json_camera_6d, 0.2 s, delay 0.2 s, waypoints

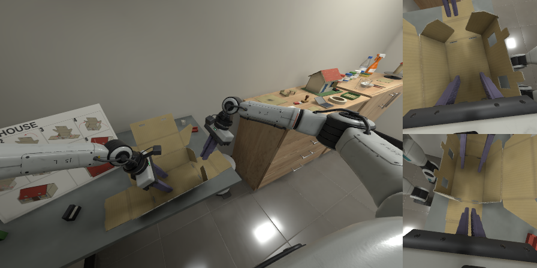R 14 100 610, -38 79 48, -48 -61 63, 8. L -145 203 563, 34 59 74, 45 59 -67, 60. Base. Camera 539, 0 -77 -64
{"right": {"position": [0.014, 0.100, 0.610], "rotation": [-0.789, -0.011, -0.614, -0.479, -0.613, 0.628], "gripper": 0.008}, "left": {"position": [-0.145, 0.203, 0.563], "rotation": [0.828, -0.556, 0.065, 0.448, 0.588, -0.673], "gripper": 0.060}, "base": [0.000, 0.000, 0.000]}

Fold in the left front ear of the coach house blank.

{"right": {"position": [-0.019, 0.084, 0.567], "rotation": [-0.789, -0.007, -0.615, -0.479, -0.619, 0.622], "gripper": 0.060}, "left": {"position": [-0.232, 0.225, 0.513], "rotation": [0.847, -0.503, 0.169, 0.512, 0.690, -0.512], "gripper": 0.083}, "base": [0.000, 0.000, 0.000]}
